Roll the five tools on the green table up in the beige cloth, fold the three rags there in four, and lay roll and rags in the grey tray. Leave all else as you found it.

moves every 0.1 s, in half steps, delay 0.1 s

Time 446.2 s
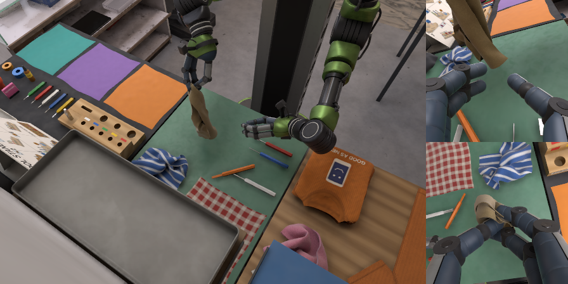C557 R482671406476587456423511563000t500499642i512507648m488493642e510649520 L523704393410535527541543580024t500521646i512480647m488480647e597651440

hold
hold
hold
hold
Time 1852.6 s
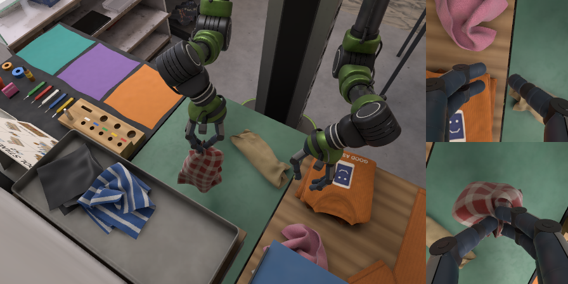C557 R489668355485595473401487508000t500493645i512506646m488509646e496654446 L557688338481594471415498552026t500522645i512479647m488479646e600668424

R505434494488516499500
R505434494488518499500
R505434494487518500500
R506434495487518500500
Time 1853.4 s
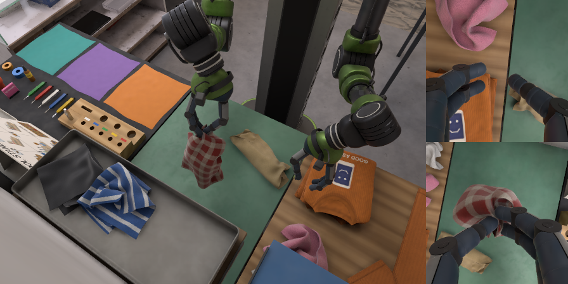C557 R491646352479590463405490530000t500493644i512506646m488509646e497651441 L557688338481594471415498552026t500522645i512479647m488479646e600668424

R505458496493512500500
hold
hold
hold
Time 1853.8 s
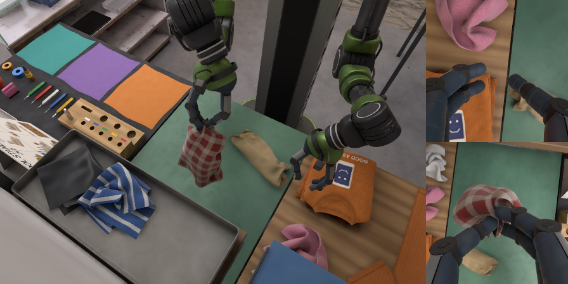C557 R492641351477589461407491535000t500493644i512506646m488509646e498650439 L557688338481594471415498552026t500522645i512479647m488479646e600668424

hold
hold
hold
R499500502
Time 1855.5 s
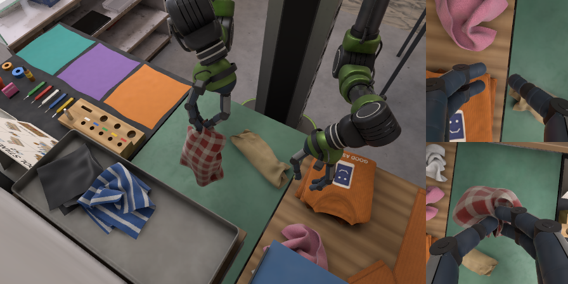C557 R491641351477589461407491535000t500493644i512506646m488509646e498650439 L557688338481594471415498552026t500522645i512479647m488479646e600668424

hold
R501518488501504498500
R499536474501508496500
R499552464503510492500
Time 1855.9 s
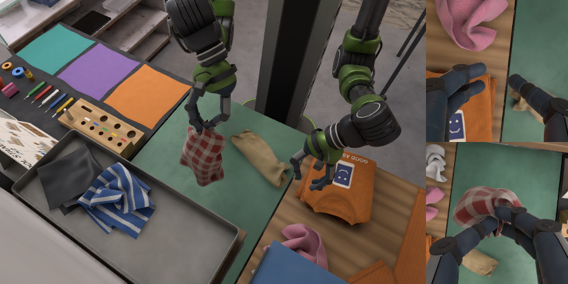C557 R492643349477590462407492536000t500493644i512506646m488509646e498650439 L557688338481594471415498552026t500522645i512479647m488479646e600668424

R498556463503510492500
R497556468503510492500
R497556470503510492500
R495554476503510492500
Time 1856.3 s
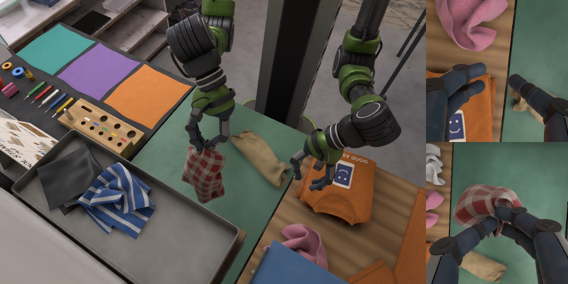C557 R491654342479592466409495542000t500493644i512506646m488509646e498650439 L557688338481594471415498552026t500522645i512479647m488479646e600668424

R496554479503510492500
R494554485503510492500
R496556489504512491500
R494556495503514490500
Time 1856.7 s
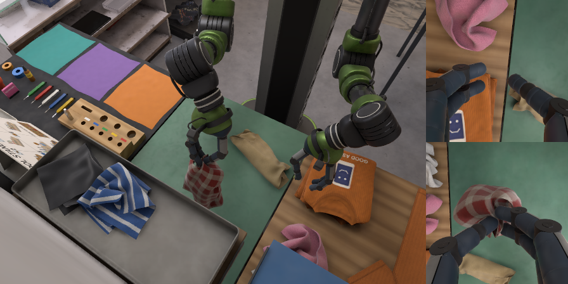C557 R490664339482594470412498548000t500493644i512506646m488509646e498650440 L557688338481594471415498552026t500522645i512479647m488479646e600668424

R494556498502516487500
R489558502501518486500
R486558505500518483500
R482558507500520483500
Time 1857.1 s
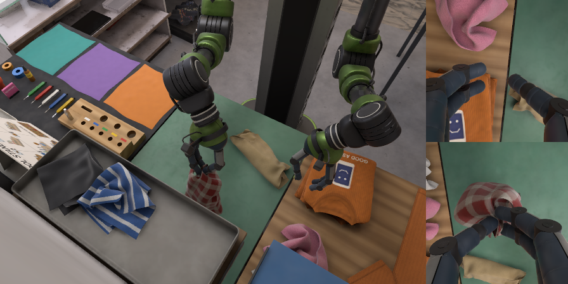C557 R489674338487595473418505557000t500493644i512506646m488509646e497652443 L557688338481594471415498552026t500522645i512479647m488479646e600668424

R482556507500518483500
R483556510501518486500
R482552511501518486500
R481548516501514486500
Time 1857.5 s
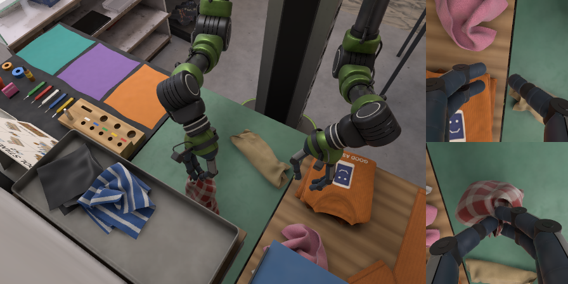C557 R486684339493597475425512565000t500493644i512506646m488509646e496655446 L557688338481594471415498552026t500522645i512479647m488479646e600668424

R478544519500510487500
R475542526498506489500
R476540532500504490500
R475540539500504490500
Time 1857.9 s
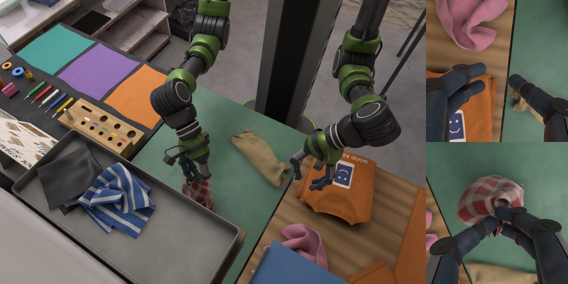C557 R482692343499597475430517569000t500493644i512506646m488509646e494657451 L557688338481594471415498552026t500522645i512479647m488479646e600668424

R473538542500504490500
R473538545500504490500
R472536547500504490500
R471536548500504490500
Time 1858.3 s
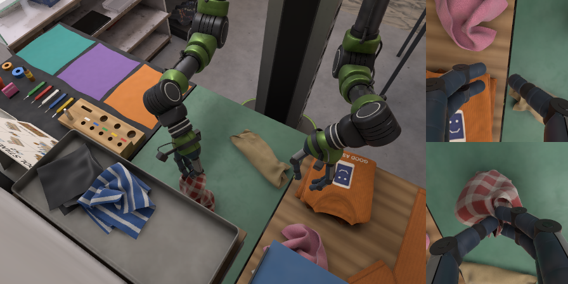C557 R478699350504597475432521571000t500493644i512506646m488509646e493660457 L557688338481594471415498552026t500522645i512479647m488479646e600668424

R472536547500504490500
R471536545498502489500
R472536544498500489500
R473536545497498488500
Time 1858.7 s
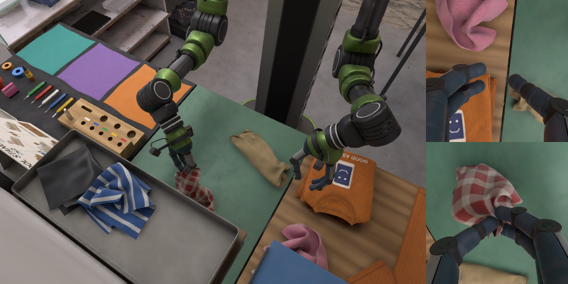C557 R473705358511596475435526571000t500493644i512506646m488509646e492662463 L557688338481594471415498552026t500522645i512479647m488479646e600668424

R473536545496498489500
R472534547496498489500
R472534547497498490500
R471532548498498489500
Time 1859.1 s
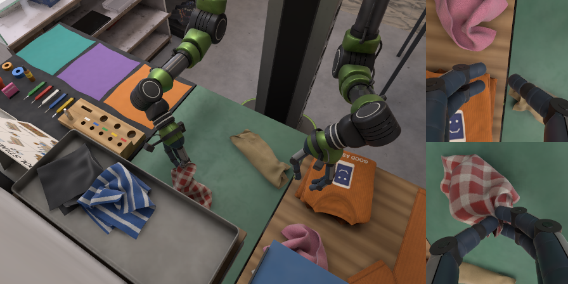C557 R468711365517595473436532570000t500493644i512506646m488509646e491664468 L557688338481594471415498552026t500522645i512479647m488479646e600668424

R473534549497498488500
R473532549496498489500
R471532548496498489500
R470528550497498490500
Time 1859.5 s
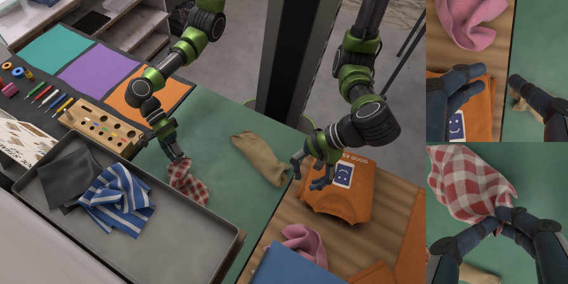C557 R463717374524593471437538568000t500493644i512506646m488509646e490665472 L557688338481594471415498552026t500522645i512479647m488479646e600668424

R469528551498498489500
R469528551498498489500
R469526551498498489500
R467526553498500489500
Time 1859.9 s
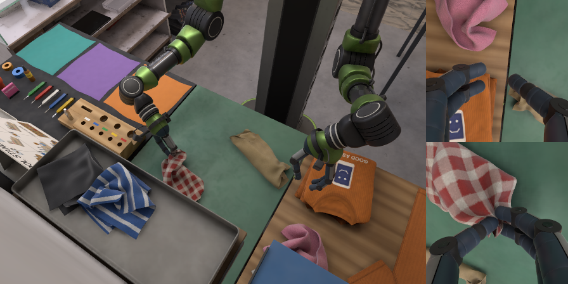C557 R458722382531590470440543567000t500493644i512506646m488509645e487665474 L557688338481594471415498552026t500522645i512479647m488479646e600668424

R469522551498500489500
R479516537499500492500
hold
hold
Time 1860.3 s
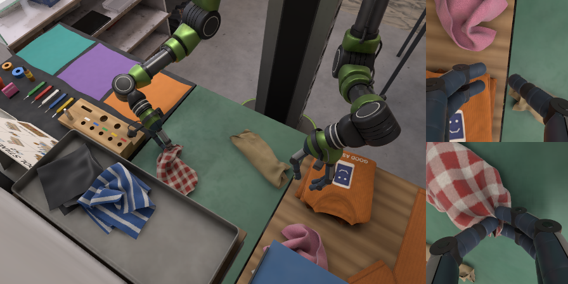C557 R454725389535588469442547567000t500493644i512506646m488509645e485665475 L557688338481594471415498552026t500522645i512479647m488479646e600668424

hold
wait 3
R500500500
hold
hold
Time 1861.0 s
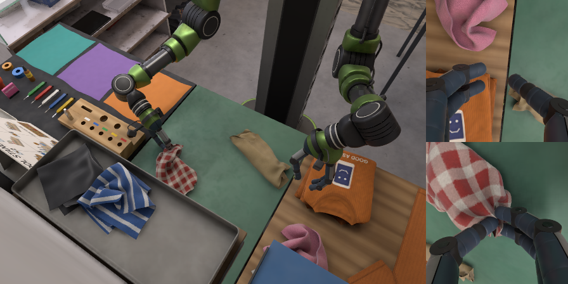C557 R454726389535588469442546567000t500493644i512506646m488509645e485664475 L557688338481594471415498552026t500522645i512479647m488479646e600668424

R502498501
hold
R502498501
hold
L488500503t500508500i500492500m500492500
L465502506
L441504508
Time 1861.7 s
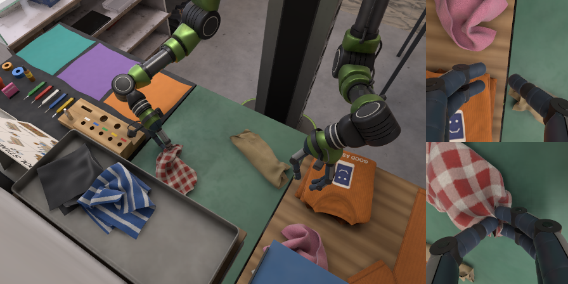C557 R454725389535588469442546567000t500493644i512506646m488509645e485664475 L556688338481594471415498552032t500526645i512476647m488476646e600667424

L429506511
L423508512
L423510512
L422510514
